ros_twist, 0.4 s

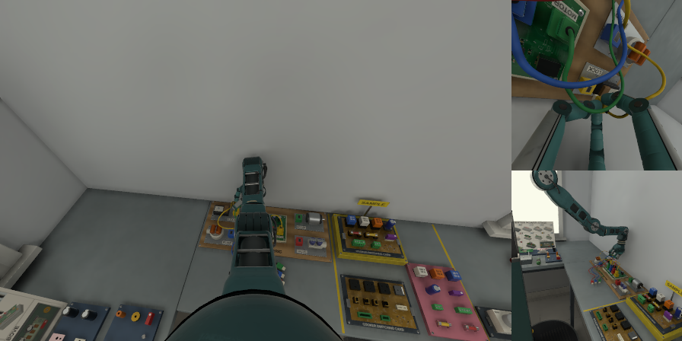R 602 62 87, 4 54 -84, 15 83 54, 5, tips 0 0 146, 14 8 151, -14 8 152. Base. Camera 109 -2 845, 67 -2 -74, -2 -100 0

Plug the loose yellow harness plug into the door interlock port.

twist: {linear: {x: 0.000, y: 0.000, z: -0.025}, angular: {x: 0.00, y: 0.00, z: 0.00}}
gripper: {position: 0.016}
thumb: {thumb_x: 0.000, thumb_y: 0.000, thumb_z: 0.000}
index: {index_x: 0.000, index_y: 0.000, index_z: 0.000}
middle: {middle_x: 0.001, middle_y: -0.001, middle_z: -0.002}
cmd_vel: {linear: {x: 0.000, y: 0.000}, angular: {z: 0.000}}
